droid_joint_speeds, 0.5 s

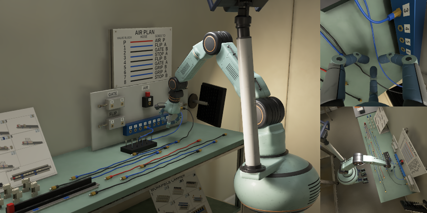R joints 12 32 94 -4 24 47, 592 -145 84, 34 -13 -93, 52 -80 30, 23, tips 0 -19 133, 18 10 133, -17 9 132. Torso joints 275. Base. Camera -790 1548 659, 63 -74 -21, -76 -65 1

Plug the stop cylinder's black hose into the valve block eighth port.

[0.23, 0.25, -0.40, 0.26, 0.82, -0.43, 0.84, 0.000, 0.000, 0.000, 0.000, 0.000, 0.000, 0.000, 0.000, 0.000, 0.000, 0.000, 0.000, 0.000]
